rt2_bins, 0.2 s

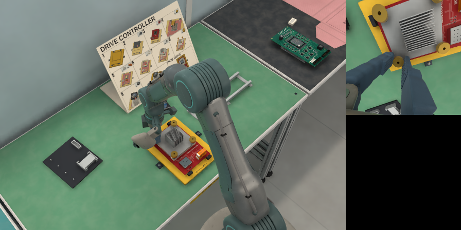R 541 -55 50, -4 1 -100, -87 50 4, 24. Base. Camera -120 407 1273, 46 -38 -80, -63 -78 1

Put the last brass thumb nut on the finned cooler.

0 130 131 128 130 127 45 204 128 128 128
